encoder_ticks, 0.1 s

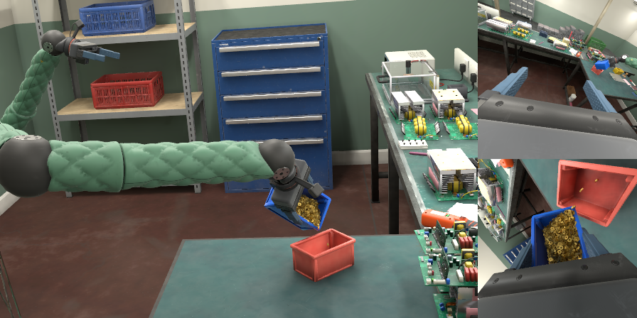R joints 71 97 -81 83 -56 49 44, 649 -892 154, 61 25 -75, -72 -22 -66, 82. L joints 47 37 -23 132 -115 65 19, 684 79 417, 57 -78 -27, -79 -61 11, 110. Torso joints 593. Camera -327 -1942 761, 57 76 -32, 78 -62 -8
2853,3150,1131,2993,1413,2609,2549,82,2584,2470,1782,3545,742,2784,2268,110,593

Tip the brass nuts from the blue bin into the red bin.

2855,3151,1128,2984,1446,2611,2538,72,2583,2470,1782,3545,742,2784,2268,110,594
